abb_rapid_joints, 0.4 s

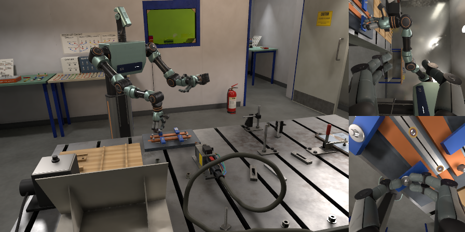R joints 47 -9 43 -2 -92 77, 631 -132 45, -3 7 -100, 33 -94 -7, 13, tips 0 -17 130, 12 13 131, -12 12 130. L joints 30 19 74 107 -99 100, 546 145 295, -6 -100 -4, -7 -3 100, 64, tips 0 41 146, 12 -40 147, -12 -40 147. Torso joints 774. Base. Camera 1859 -1069 707, -71 62 -34, 67 75 -4
T_ROB_R: MoveAbsJ [46.9,-9.0,43.1,-2.2,-91.6,77.4], vmax, fine, tool0;
T_ROB_R: g_MoveTo 12.6;
T_ROB_R: Set_thumb [0.0,-17.3,129.7];
T_ROB_R: Set_index [11.5,12.5,130.6];
T_ROB_R: Set_middle [-11.5,12.4,130.5];
T_ROB_L: MoveAbsJ [29.8,18.7,74.2,106.7,-99.1,100.3], vmax, fine, tool0;
T_ROB_L: g_MoveTo 64.1;
T_ROB_L: Set_thumb [0.0,41.2,145.7];
T_ROB_L: Set_index [11.5,-39.9,146.6];
T_ROB_L: Set_middle [-11.5,-39.9,146.6];
Set_torso [773.6];
Set_base [0.0,0.0,0.0];

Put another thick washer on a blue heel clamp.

T_ROB_R: MoveAbsJ [47.0,-9.0,43.2,-2.2,-91.7,77.4], vmax, fine, tool0;
T_ROB_R: g_MoveTo 17.5;
T_ROB_R: Set_thumb [0.0,-20.5,129.7];
T_ROB_R: Set_index [11.5,16.0,130.6];
T_ROB_R: Set_middle [-11.5,15.5,130.9];
T_ROB_L: g_MoveTo 63.9;
T_ROB_L: Set_thumb [0.0,40.7,145.3];
T_ROB_L: Set_index [11.5,-39.7,146.8];
T_ROB_L: Set_middle [-11.5,-39.7,146.8];
Set_base [0.1,-0.2,0.0];
